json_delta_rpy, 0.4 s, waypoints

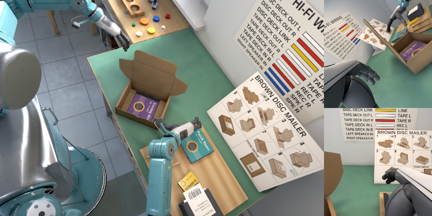R 598 -115 895, 26 60 -75, 95 -32 7, 96, tips 14 -27 114, 21 122 113, 4 122 115. L 502 318 933, 12 -13 -98, -70 69 -18, 80, tips 15 1 125, 21 -94 126, 4 -94 126. Base. Camera 287 -311 1660, 32 33 -89, 87 -46 14

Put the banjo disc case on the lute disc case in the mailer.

{"right": {"position": {"x": 51.4, "y": -75.7, "z": -6.1}, "rotation": {"roll": 0.8, "pitch": -0.4, "yaw": 15.7}, "thumb": {"thumb_x": 1.0, "thumb_y": -1.3, "thumb_z": -1.0}, "index": {"index_x": -0.1, "index_y": 0.1, "index_z": -0.1}, "middle": {"middle_x": -0.1, "middle_y": -0.1, "middle_z": 0.0}}, "left": {"position": {"x": 0.0, "y": 0.2, "z": 0.2}, "rotation": {"roll": 0.1, "pitch": 0.0, "yaw": 0.0}, "thumb": {"thumb_x": 0.1, "thumb_y": -0.1, "thumb_z": 0.0}, "index": {"index_x": -0.1, "index_y": -0.2, "index_z": 0.0}, "middle": {"middle_x": 0.0, "middle_y": -0.2, "middle_z": 0.0}}, "base": {"forward": 0.0, "left": 0.2, "turn_left": 0.0}}
